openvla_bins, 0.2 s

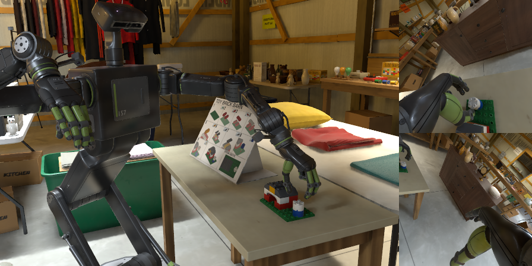R -282 10 801, 3 97 23, 77 13 -63, 96, tips 15 -12 123, 21 106 124, 4 106 125, -13 107 122, -28 104 102. L 288 170 1039, 3 97 22, -76 -13 64, 42, tips 15 -18 124, 24 -75 125, 6 -75 125, -10 -40 64, -21 -39 58. Base. Camera 496, -3 -97 -23

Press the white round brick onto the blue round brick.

128 128 128 128 128 128 255 128 128 128 128 128 128 128 128 128 128 128 128 128 128 128 126 110 121 128 128 128 109 128 128 128 128 128 128 128 128 128 128 128 128 128 128 128 128 128 128
